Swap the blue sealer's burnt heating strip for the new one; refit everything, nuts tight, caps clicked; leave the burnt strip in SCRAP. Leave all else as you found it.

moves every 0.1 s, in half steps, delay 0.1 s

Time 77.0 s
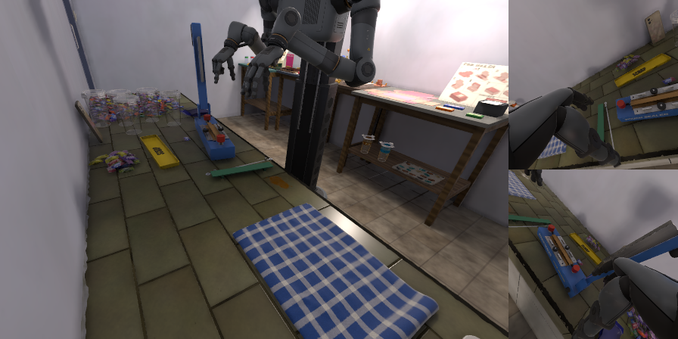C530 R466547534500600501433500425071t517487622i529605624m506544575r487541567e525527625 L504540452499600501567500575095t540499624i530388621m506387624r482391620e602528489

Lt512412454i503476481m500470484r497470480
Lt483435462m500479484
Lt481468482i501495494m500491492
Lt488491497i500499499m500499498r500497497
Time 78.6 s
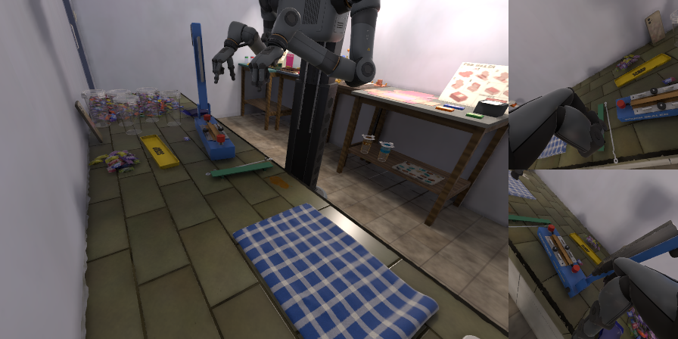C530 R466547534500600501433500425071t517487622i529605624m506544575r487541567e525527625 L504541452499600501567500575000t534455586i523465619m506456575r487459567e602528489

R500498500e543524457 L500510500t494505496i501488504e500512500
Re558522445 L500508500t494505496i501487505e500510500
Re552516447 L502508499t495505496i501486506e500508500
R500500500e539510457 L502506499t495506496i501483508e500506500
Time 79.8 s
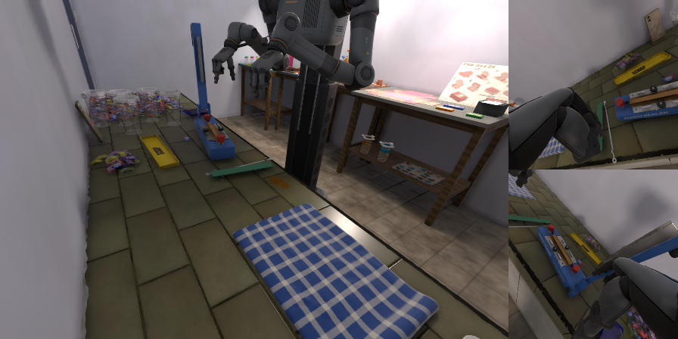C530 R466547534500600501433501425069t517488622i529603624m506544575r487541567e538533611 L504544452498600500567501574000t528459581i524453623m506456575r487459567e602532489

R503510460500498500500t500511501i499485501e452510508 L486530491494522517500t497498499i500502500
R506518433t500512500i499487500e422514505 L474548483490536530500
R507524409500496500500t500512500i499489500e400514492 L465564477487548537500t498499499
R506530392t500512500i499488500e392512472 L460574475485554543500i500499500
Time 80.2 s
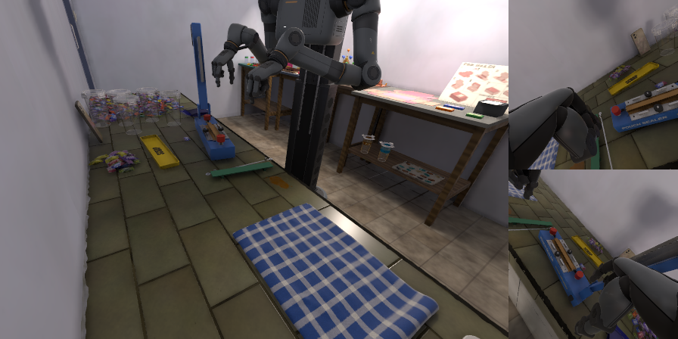C530 R467550524500600501434501425048t517501623i527586625m506544575r487541567e528535612 L499551449483599497579515559000t525457581i523454624m506456575r487459567e609531489

R507532387497496499500t500514500i500495500e405508452 L459574473485554545500t499499500
R507530394497496499500t500512500i500495500e432506439 L464570474487550544500
R506526403t500504500i499494499e449502436 L465562477488546541500
R507522415498498501500t500498500i500497500e451498442 L470552480488538535500i500498501
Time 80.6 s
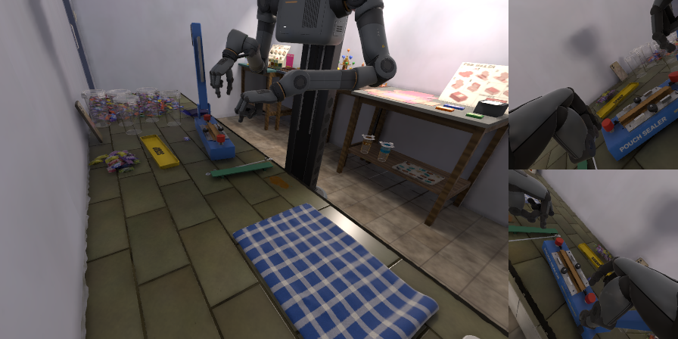C530 R468557498500600501436501423028t517516624i526576625m506544575r487541567e506537599 L488568445450587500585549519000t524457581i523453624m506456575r487459567e616521475

R507520426498496501500t500501500e462496448 L479544474490528528500e448396381
R506518433t500509499i499491499m500500499r500500499e470494452 L484540472493524525500i500499500e424416412
R506518433499498498500t500501500i500501500m500500501r500499500e462488453 L487534473494526522500i500501500e412452453
R507524415499496498500t500501500i500502500m500500501e456482438 L484532483493526520500e412486485
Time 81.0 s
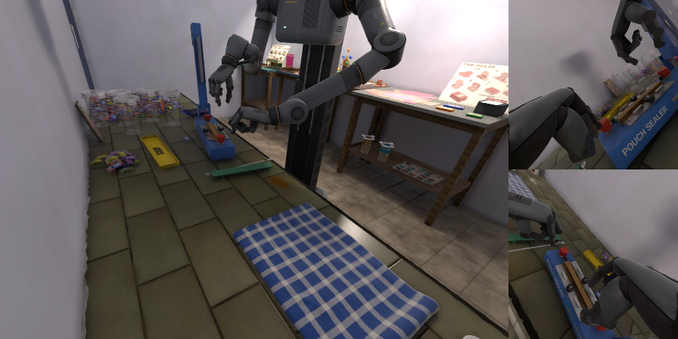C530 R469561485499600501438500422022t517519623i526570624m506544574r487541566e500536591 L484576440437577505577563502000t524457581i524452624m506456575r487459567e607507458

R507530394e448472419 L483526490494522517500
R509532382498496501500e446462407 L490516496496514510500
R510532380498496501500e446450401
R510528390497496499500e451442405 L500500500
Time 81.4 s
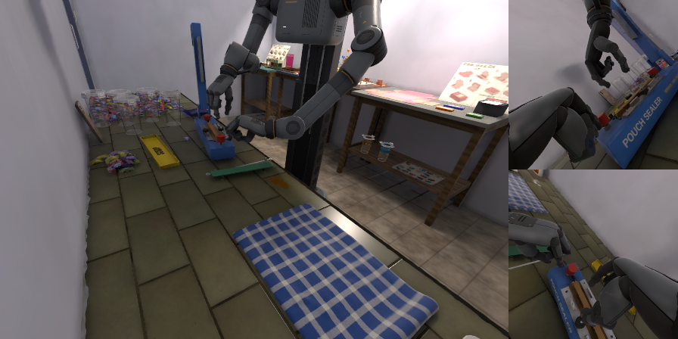C530 R471568459500600501440501420025t517518623i526575625m506544575r487540567e486527568 L481580438430571511570571489000t524456581i523453624m506456575r487459567e591506458

R508524406497496499500m500500499e463440413
R505518431e484454433
R503512454
R504506477
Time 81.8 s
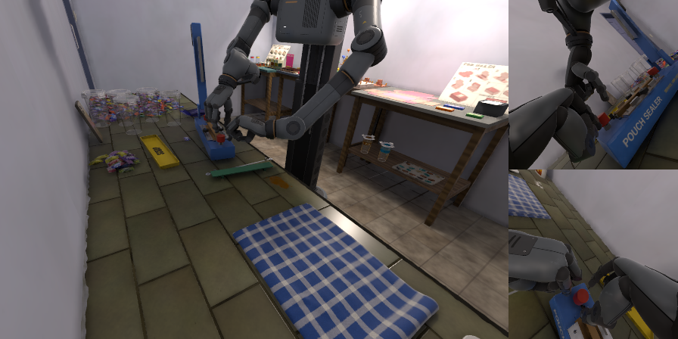C530 R472573443500600501441501419025t517518623i526575625m506544575r487540567e482517553 L481580438430571511570571489000t524456581i523453624m506456575r487459567e591506458

hold
hold
hold
hold
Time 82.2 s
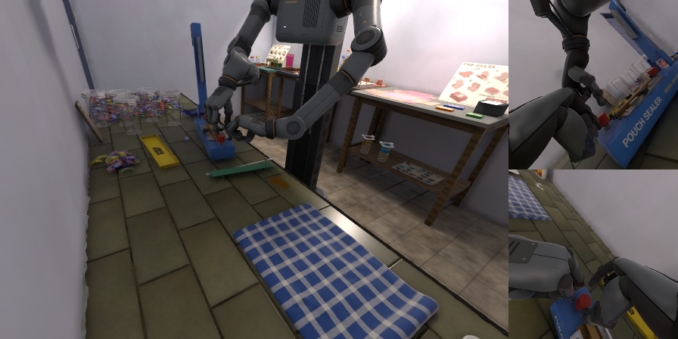C530 R472573442500600500441500419025t517518623i526575625m506544575r487540567e483517552 L481580438430571511570571489000t524456581i523453624m506456575r487459567e591506458

hold
R498516501 L499512503
R496532501t500502500i500498500 L500522504
R495538504t500505500i500496500 L500526504
R495534504i500496500 L498522501
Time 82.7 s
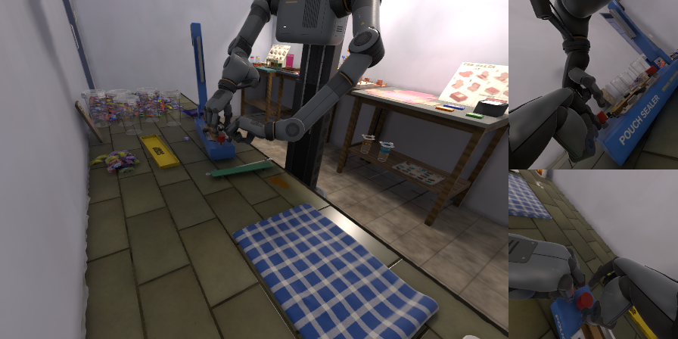C530 R472576442500600500441500419025t517518623i526574625m506544575r487540567e483517552 L481582438430571511570571489000t524456581i523453624m506456575r487459567e590508459

R498522501t500504500i500496500 L500518500
Rt500504500i500496500 L500514500
Ri500496500
Rt500504500i500496500
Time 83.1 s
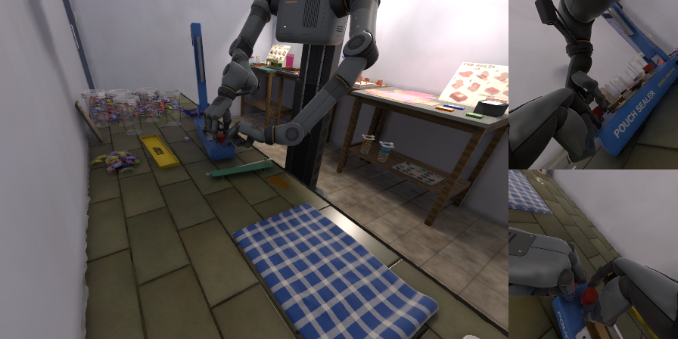C530 R471581443500600500441500419017t517523623i526569625m506544575r487540567e485518552 L481585438430570511569571489000t524456581i524451624m506456575r487459567e587510461

R497502499t500504500i500501500 L498510501
R497500499t500499500i500499500
R498494501t501513497i499486496m500500499r500501499 Li500503499
R497488499t503528490i498472489m500500497r500500497
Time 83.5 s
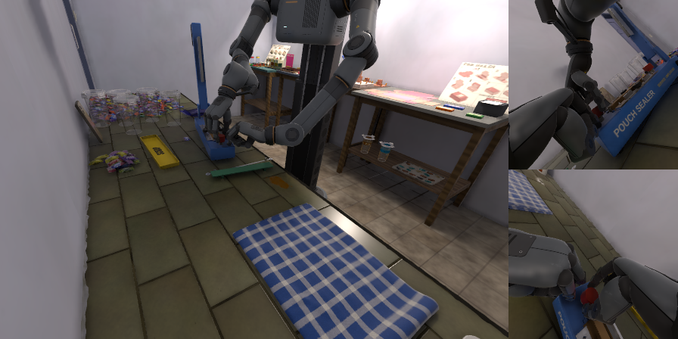C530 R472581443500600500441500419014t517525624i525568625m506544575r487540567e485518552 L481585438430570511569571489000t524456581i524451625m506456575r487459567e587510461

R499484498t504537484i497463481 Li500504499
R497482499m500500497r500500497 Li500505498
R497480499t508536484i497464481m500500497r500500497
R497478499t511535485i497464481m500500497r500500497
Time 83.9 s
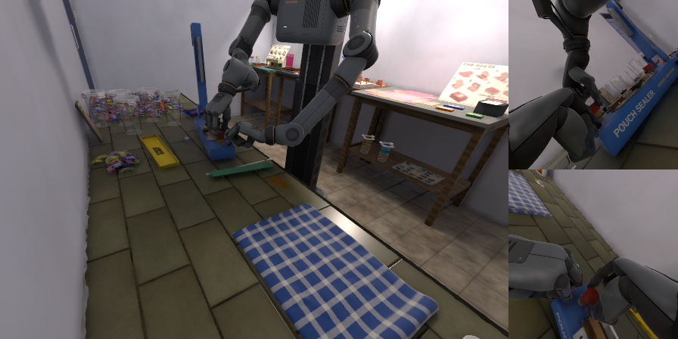C530 R471577443500600500441500419008t511530622i525565624m506544571r487540563e483518552 L481585438430570511569571489000t524456581i524452624m506456575r487459567e587510461

R497486499t513535485m500500497r500500497
hold
Rt513535484m500500497r500501497
R499502498
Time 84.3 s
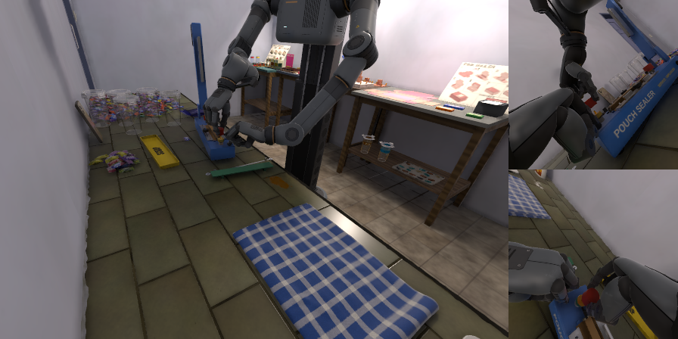C530 R471574443500600500441500419009t511529622i525565624m506544568r487540560e483518553 L481585439430570511569571489000t524457581i524452624m506456575r487459567e587510461

hold
Rt513536484m500501497r500501499
hold
Li500503499
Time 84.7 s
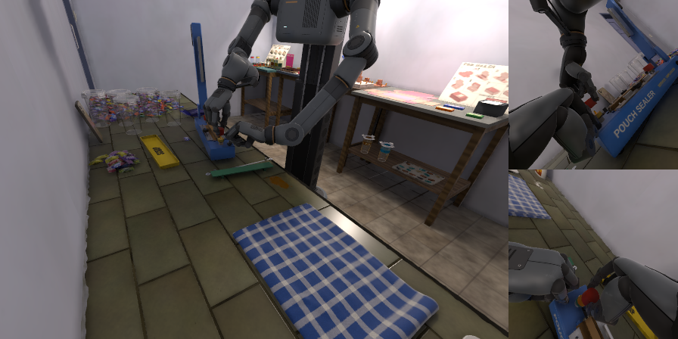C530 R471574443500600500441500419009t513529623i525565624m506545564r487541558e483518553 L481585439430570511569571489000t524457581i524452624m506456575r487459567e587510461

Rr500501499
hold
Li500504498
R497502497
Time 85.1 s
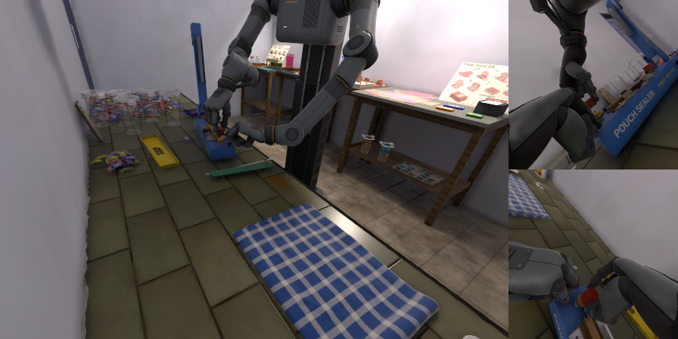C530 R471574443500600500441500419010t514529623i525565624m506545563r486543557e483518553 L481585438430570511569571489000t524456581i524452624m506456575r487459567e587510461

hold
Li500503499
R499502498
Rt512537483 Li500503499
R497494499 L504504499i500505498
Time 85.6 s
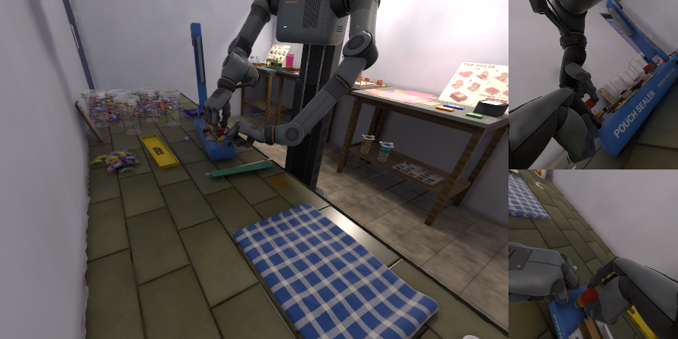C530 R471574442500600500441500419010t515529623i525565624m506545563r486543557e483517552 L481585438430570511569571489000t524457581i524452624m506456575r487459567e587510461

R494480500500502500500 L511490496
R480480510500510500500t504520494i498480493 L517476493
R464492523500520500500t498500500i500499500 L520466492i500504498
R442510538502534499500i500499500e490504517 L515470494i500501500
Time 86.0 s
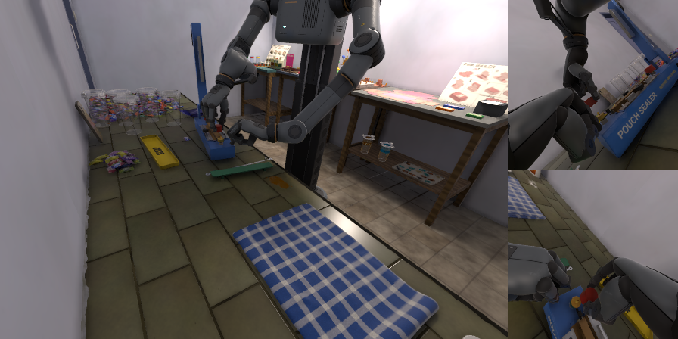C530 R467571445500600500435500424012t516527623i525566625m506545563r486543557e482518554 L484581437430571511570571489000t524456581i523456622m506456575r487459567e593507458

R417526552502548499500i500499500e490506519 L506484498i500499500
R402540561500556500500e496508517 Li500499501
R394544564501560502500t502503500m500499512r500498510e498506512
R402548561501558502500t502508499i499493498m500499510r500498509 Li500499501
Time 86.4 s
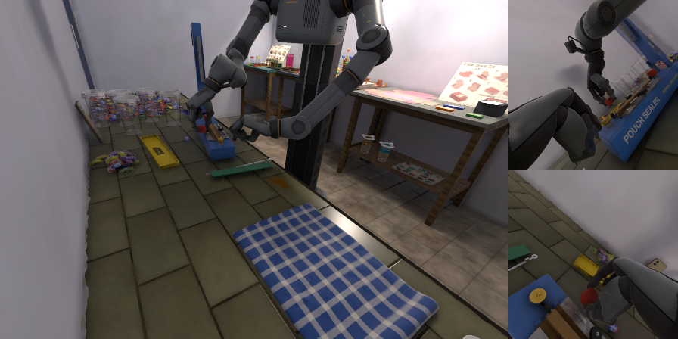C530 R447578457500600500411500454013t515526624i525567625m506544566r487542558e480519558 L485579437430571511570571489000t524456581i523455623m506456575r487459567e595505457

R412554555500552500500t503513497i499487496m500500505r500499504
R435560541500538500500t502515496i499485495m500500497r500500497 Li500499500
R460566524501522502500i499486496m500500497r500500497
R483560511501510502500m500500497r500500497
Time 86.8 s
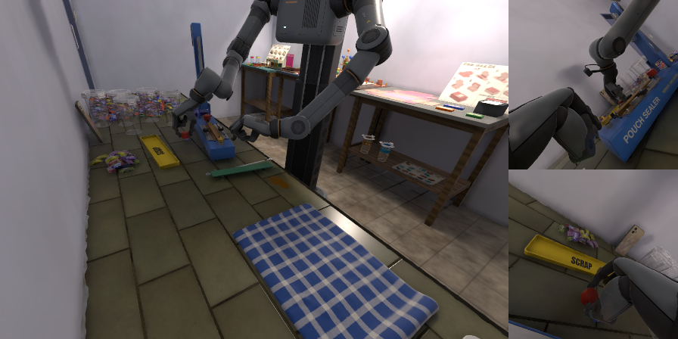C530 R433591466500600500402500482011t515528623i525566625m506544570r487541562e482518554 L485579437430571511570571489000t524457581i523453624m506456575r487459567e595505457

R494540502500504500500t503514496i499485495m500500497r500500497 Li500499501
R500522500t502507499i500492498m500500499r500500499
Rt500499500i500499500m500500502r500500502 Li500499500
R503506501i500501500m500500502r500500502 Li500501500
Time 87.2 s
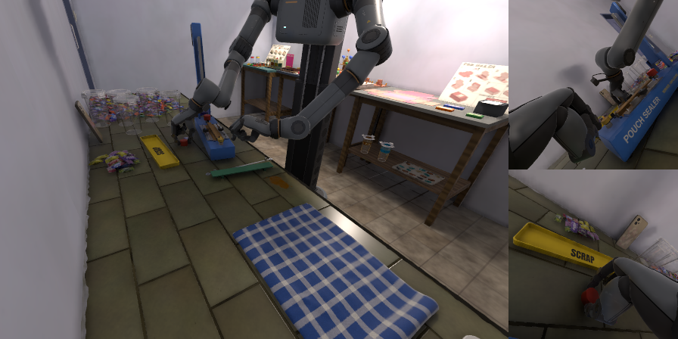C530 R432596466500600500401500484012t514527623i525566625m506544568r487541560e484517551 L485579437430571511570571489000t524456581i524453624m506456575r487459567e595505457

Rt500499500i500502500
R500506500t500498500i500502500
Rt501498500i500504500
Rt502491500i501510500m500500502r500500502
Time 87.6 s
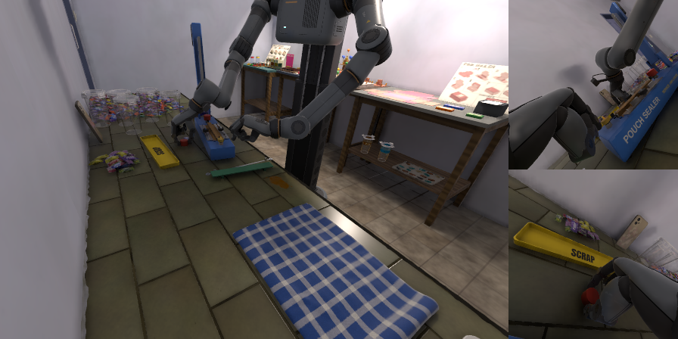C530 R432597466500600500401500484014t514525623i525567625m506544569r487541561e485517551 L485579437430571511570571489000t524456581i523453624m506456575r487459567e595506457

Rt503490500i501511500m500500504r500500504
Rt503489500i501510500m500500504
Rt503492500i501507501m500500503r500500503
Ri500506501m500500502
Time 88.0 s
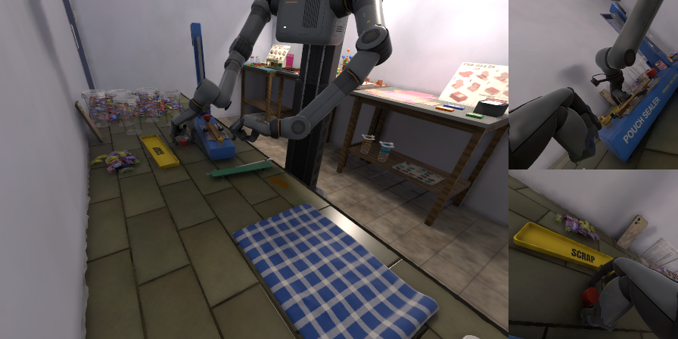C530 R432597466500600500401500484029t517515623i526576624m506544574r487541565e485517550 L485579437430571511570571489000t524456581i523453624m506456575r487459567e595506457

R501496502t501500500i500503501 L495500504500502496500
R499482503t500509500i500496500 L486498514499504492500
R499460503503498501500t500521497i499482496m500500498r500500498 L471494531496508484500
R506438509503494501500t501532492i497470491m500500497r500500497 L457490549492512475500
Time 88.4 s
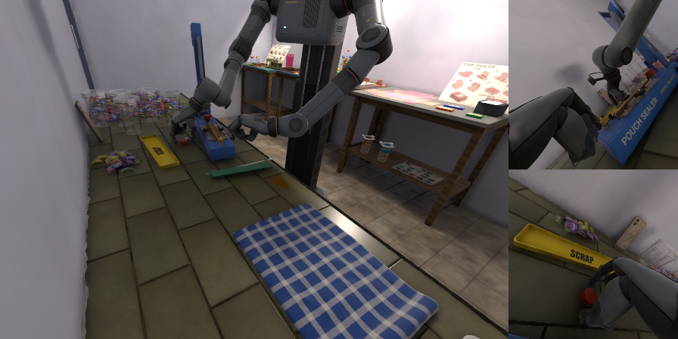C530 R432594466500600500401500483025t518518623i526576625m506544575r487541566e484518552 L483579439433574512573568487000t524456581i523453624m506456575r487459567e594505456

R515432526507484506500t499496501i500503501m500500501r500500501e469518564 L443486568490518465500
R526436550511470511500m500500502e466522589 L433484581488520460500
R540446572517456515500e468524608 L429484582488520460500
R547452587522448517500e469516618 L438488572490518463500
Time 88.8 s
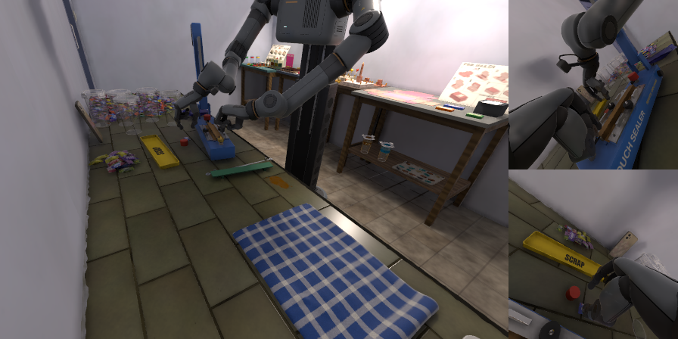C530 R437579476492599507407495463022t517520624i526573625m506544575r487541566e476523571 L470577456460591513586542470000t524456581i523453624m506456575r487459567e580492452

R552454591522446517500e471504615 L451490556491516471500
R549458586522448517500e471490606 L469492536494510479500
R544470573519454514500 L484494519497506488500
R535488555515466511500 L494496507
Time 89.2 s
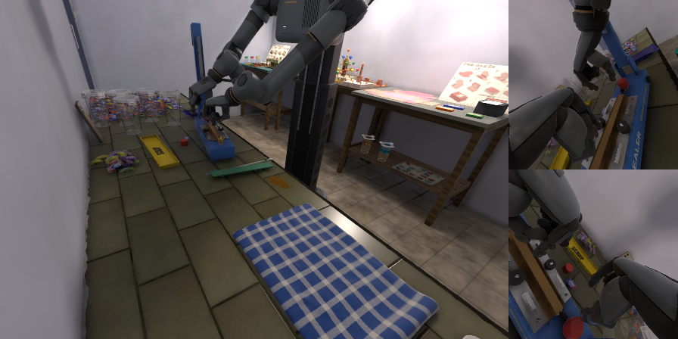C530 R446570494475596515428492431025t517518624i526575625m506544575r487541567e470522594 L462575465476597511588526461000t524456581i523453624m506456575r487459567e565482453

R522508534511478506500
R510522515506488504500 L500500500500500500500
R505524507
L500500500
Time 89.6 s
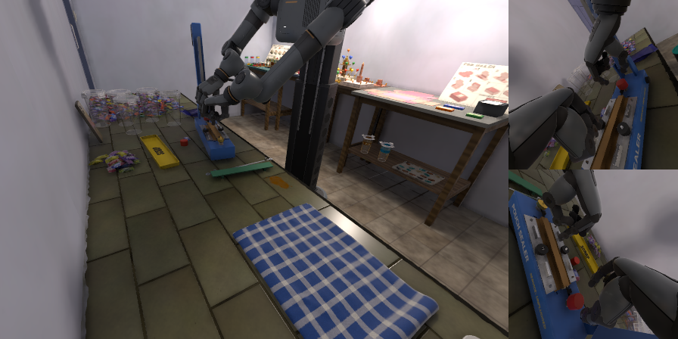C530 R449572499469594517436493423025t517518624i526575625m506544575r487541567e470521599 L463575465477597510588526461000t524456581i523453624m506456575r487459567e564481453

hold
hold
R500500500
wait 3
L500500500
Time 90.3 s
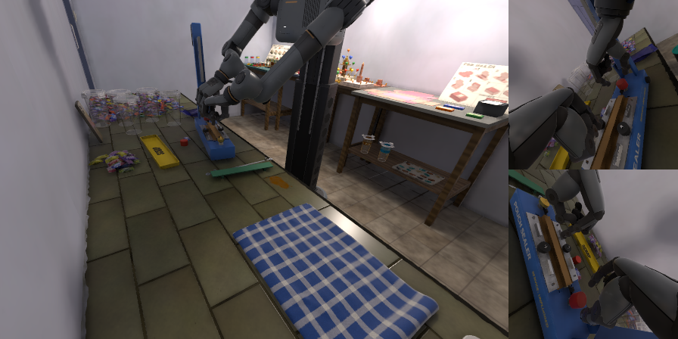C530 R449573499470594517436493424025t517518624i526575625m506544575r487541567e470521599 L463575465477597511588526461000t524456581i523453624m506456575r487459567e564481453

R501498502
hold
R501498502
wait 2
R500514500 L501512502
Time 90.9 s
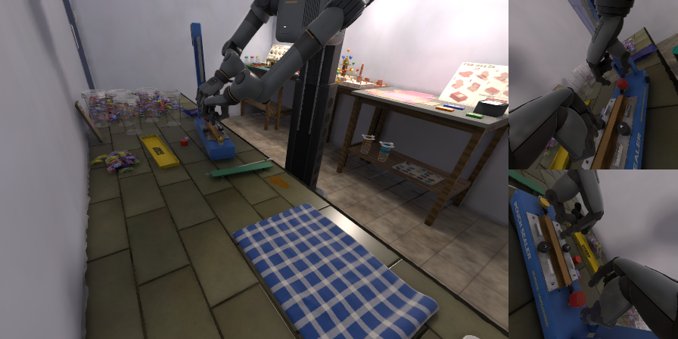C530 R450573499470594517436493424025t517518624i526575625m506544575r487541567e470521600 L463575465477597511588526461000t524456581i523453624m506456575r487459567e564481453

R501528502t500504500i500497500 L503524501
R503534501t500507500i499494500 L503528501
R503530501499500498500 L503524501
R503518501t500506500i499494500 L500520500
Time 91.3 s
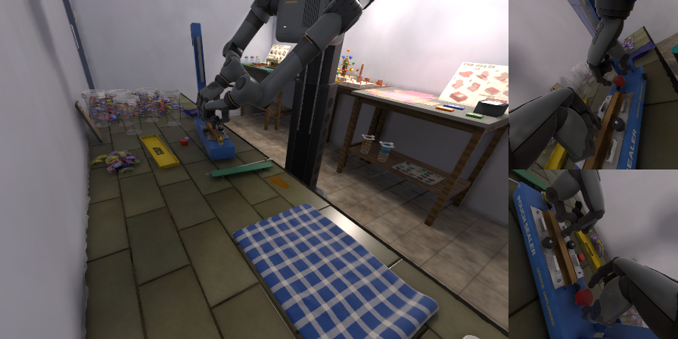C530 R450579500470594517436493424017t517523624i526570625m506544575r487541567e472522599 L463580465477597511588526461000t524456581i523453624m506456575r487459567e564485455

Rt500505500i499494500 L501516502
Rt500505500i499494500 L503514501i500499500
R499502498t501507498i500491497
Rt502521493i498477491m500500497r500500498
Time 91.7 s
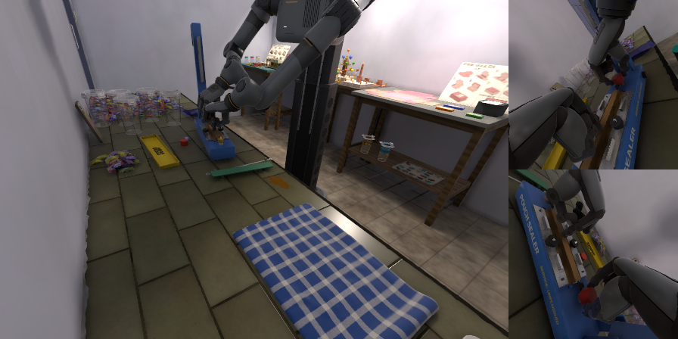C530 R450580500470594516436493424013t517526624i525567626m506544575r487541567e472522599 L463581465476596511588526461000t524456581i523454623m506456575r487459567e563486456

Rt504534486i497466483r500500497 Li500497501
R500494500t505537483i497464481m500500497 Li500496502
R498486501t507538483i497463480m500500497r500500497
R497480499m500500497r500500497 Li500497501
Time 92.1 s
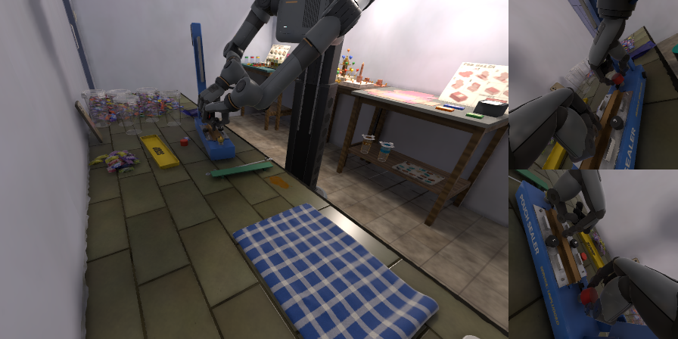C530 R450579500470594516436493424009t512530622i525565625m506544571r487541563e472522600 L463581465476596511588526461000t524456581i523453624m506456575r487459567e563486456

R497482499t510529489i497468485m500500497 Li500499500
R497480499t511522493i498474490m500500497r500500497
R497478499t510516496i498481494m500500497e489492500 Li500497501
R499486498m500500497r500501497 Li500496502
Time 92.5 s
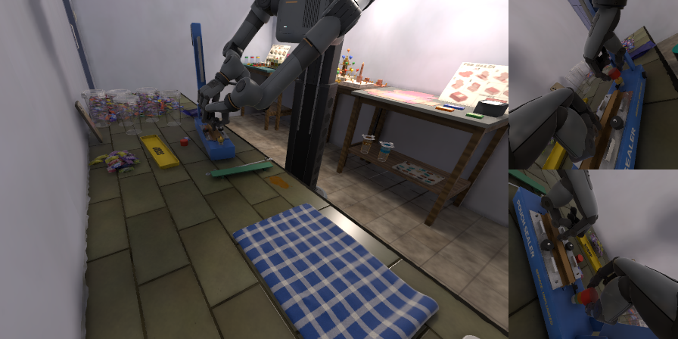C530 R450574500470594516436493424010t515528623i525566625m506544567r487541560e471521600 L463581465476596511588527461000t524456581i523454623m506456575r487459567e563486456

Rt506517495i498480493m500500497r500501497
Li500497501
Li500499500
Rt503518495m500501499r500501499
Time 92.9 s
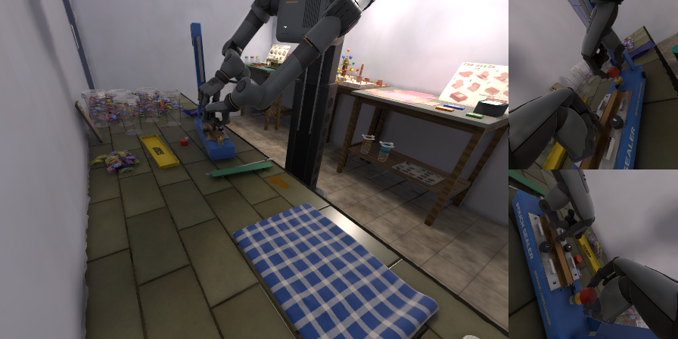C530 R450574500470594516436493424011t517528623i525566625m506544564r487542557e470521600 L463581465476596511588527461000t524456581i523453624m506456575r487459567e563486456

Li500497501
hold
Li500497501
Li500498500
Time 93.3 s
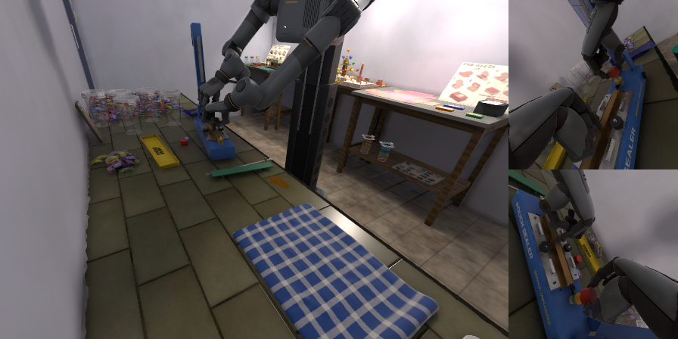C530 R450574500470594516436493424012t516527623i525566625m506545564r486543556e470521600 L463581465476596511588527461000t524456581i523453623m506456575r487459567e563486456

Li500499500
R497502499 Li500499500
R497502497 Li500505498
R497502497 Li499506498
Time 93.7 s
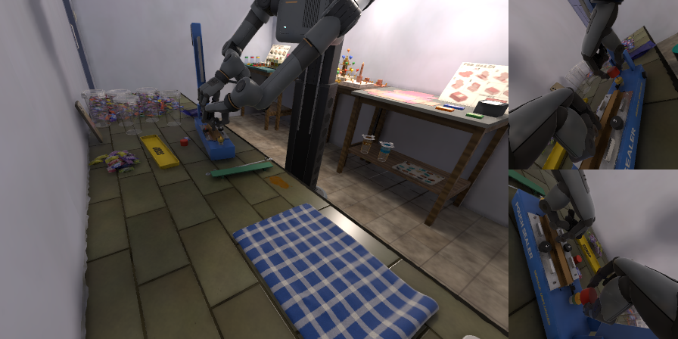C530 R450574500470594516436493424012t516527623i525566625m506545564r486543556e470521600 L463581465476596511588526461000t524456581i523453623m506456575r487459567e563486456

Li499507497
Li500504499
Li500506498
Li500506497
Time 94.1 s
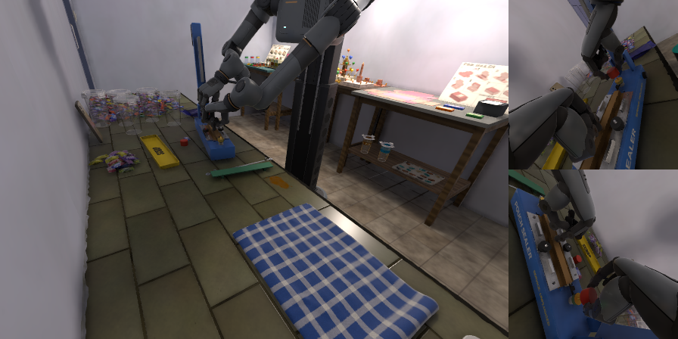C530 R450574500470594516436493424012t516527623i525566625m506545564r486543556e470521600 L462581465476596511588527461000t524456581i523456622m506456575r487459567e563486456

R497496499 L504508499i499507496
R495484498502502499500 L504494499
R487480494502510499500t503511497i499488496 L507474495497498499500i500506497
R473494487500522500500t501502500i500498500 L509452490498492501500i500499501
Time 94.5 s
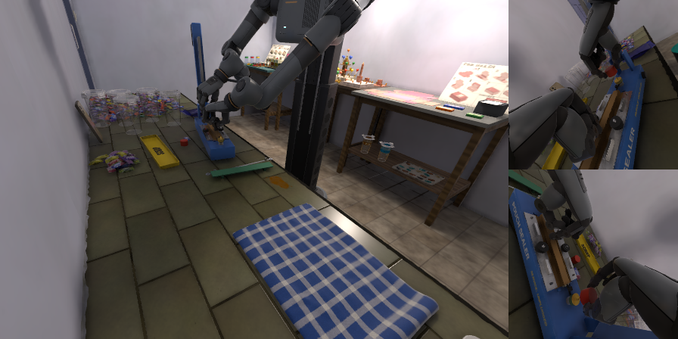C530 R448571499471594518433494426012t516527623i525566625m506545564r486543556e470521598 L463579465477597510589526462000t524456581i523462619m506456575r487459567e565484454

R453518480500536500500t500501500i500499500 L523450482501482502500i500495503
R432542471501552502500t500501500i500499500 L542462466501462502500i500495503
R418556466501564502500 L562474450499446503500
R418564466500564500500 L573476434497438503500i500498501
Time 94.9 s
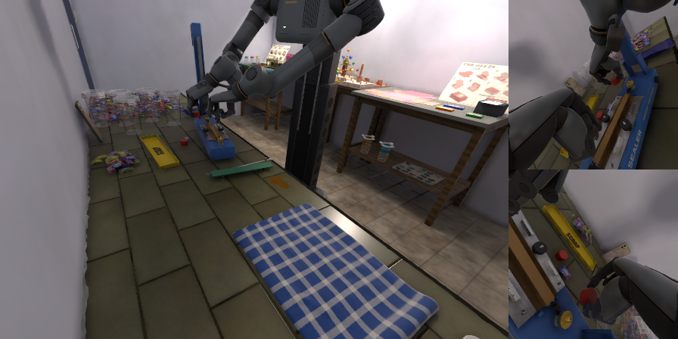C530 R437577495478594526415494448014t516526624i525567626m506545564r486543556e472523588 L469571460474596505594526480000t524457581i523454623m506456575r487459567e578485449

R428564471500556500500e515476382 L579474428497432503500e636596543
R450564481501540502500e513472404 L581474427497428503500
R468560491499522503500t500503499e519480430 L583474426497424503500
R488546498i500497499 L583474426498424505500
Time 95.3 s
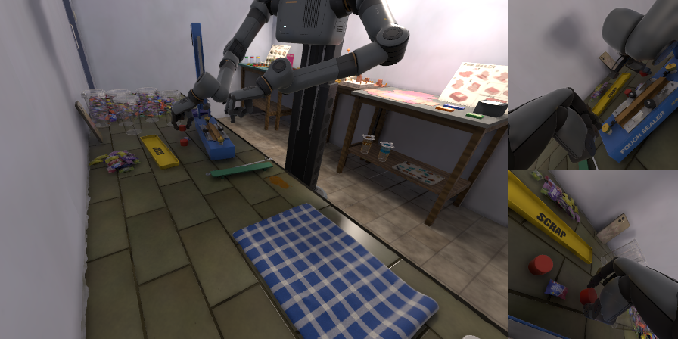C530 R424591490488594533402494482014t516526624i525567626m506545564r486543556e476520564 L486565444473596490592528528000t524456581i524453624m506456575r487459567e607504456

R497528499498502501500t500499499i500501499 L583474426496424506500
R500514500t501493500i501507499m500499503r500499503 L581476429495424504500e531534539
Rt502490500i501510499m500500506r500499505 L578476430497424503500e514526531
Rt501492500i501510499m500500506r500499505 L568478434497430503500e503522523
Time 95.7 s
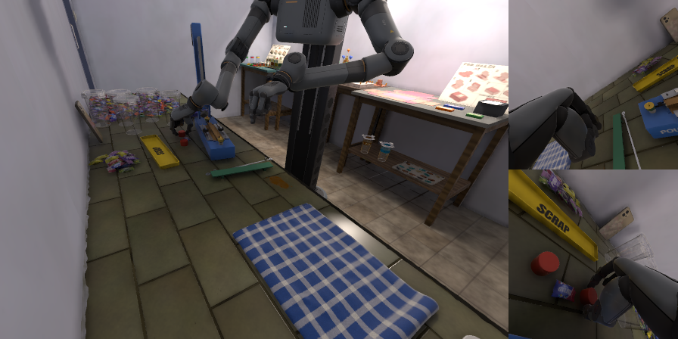C530 R424596490489594532401493484021t516521623i526572624m506544566r487542559e479519558 L506558426481595474557532575000t524456581i524453624m506456575r487459567e619514468

R498504501i501506500m500500506r500499506 L559482442497440503500e493518516
R500504500i500500501m500500505r500499505 L542488460499456503500
Rt501497501i500498501m500499504r500499504 L526494474500472500500
Ri500497501 L511500489500486500500
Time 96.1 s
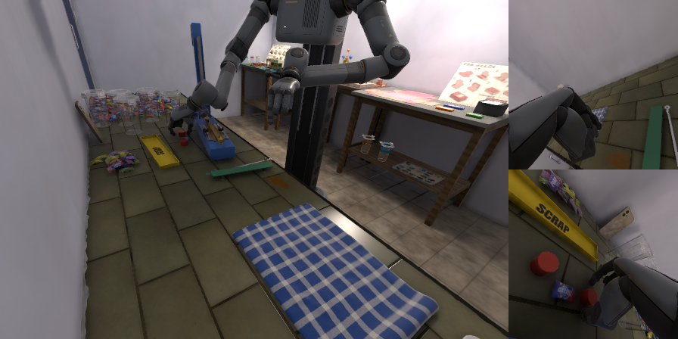C530 R423596489489594532401493484027t516517623i526577625m506544573r487540565e479519558 L517555416490594468528534590000t524456581i524453624m506456575r487459567e618517470

Rt501507500i500494499
Rt501514498i499487498m500500497r500500498
Rt502517497i499485497r500500497
Rt501508499i499492499m500500497 L498500501
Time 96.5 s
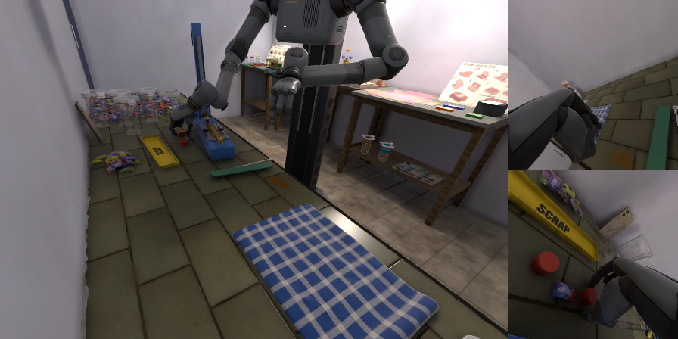C530 R423596490489594532401494484015t516525623i525568624m506544573r487540565e479519558 L517555415490594468527534590000t524456581i524453624m506456575r487459567e618517471

Ri500499500m500500497r500500497
R501494502t500497501i500505501m500500497r500500497
R501482502m500500499r500501499
R502460499m500500502r500501501
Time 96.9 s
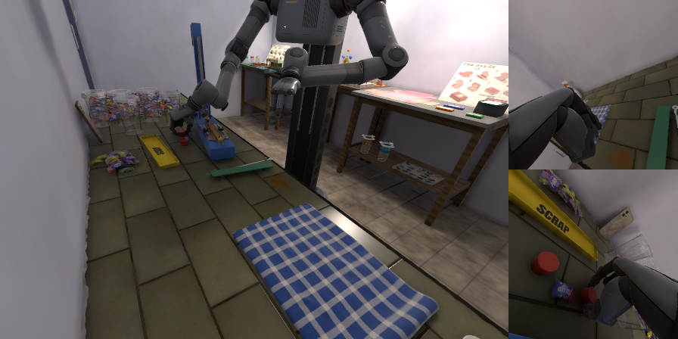C530 R423595490489594532401494484016t517525623i526571625m506544569r487540561e479519560 L517555415490594468527534590000t524456581i524453624m506456575r487459567e618517471

R510438498497498499500i500501500m500500506r500500506
R528426495492494497500t500501500
R548422492486490493500t501509499i500492499m500500502r500500502
R564420487483488490500t500500501i500498500m500500501r500500501e490512549
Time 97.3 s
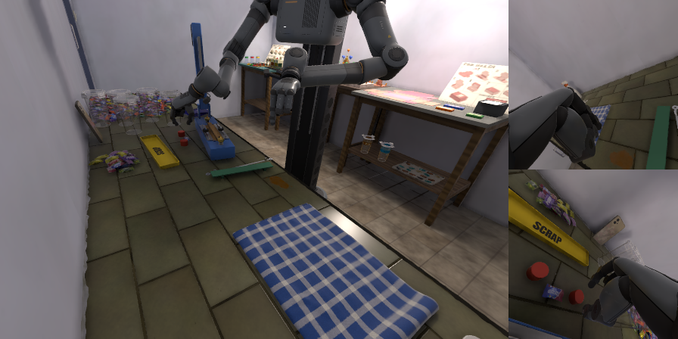C530 R429580488490596526402495480014t517526623i526570625m506544574r487540566e475521569 L517555415490594468527534590000t524456581i524453624m506456575r487459567e618517471

R572418486481486490500t501504499i500496499
R576418485481486490500t500496501i500501501
R576418485480486488500t500497500
R568424488483486490500
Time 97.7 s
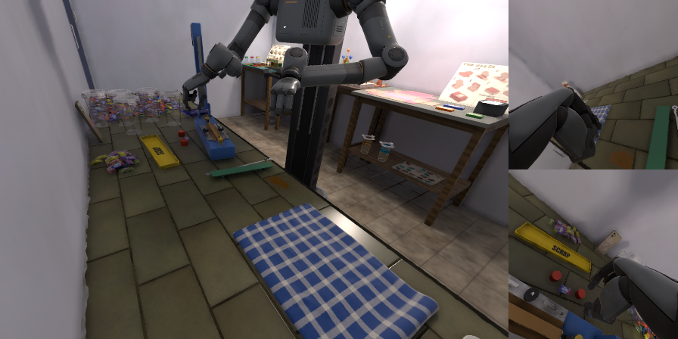C530 R443565485494599513404498472012t517527623i525568625m506543575r487540567e475523576 L517555416490594468527534590000t524456581i524453624m506456575r487459567e618517471

R560436489486488491500
R546452490488492492500e502502506
R532468494491494495500
R517482495495496498500
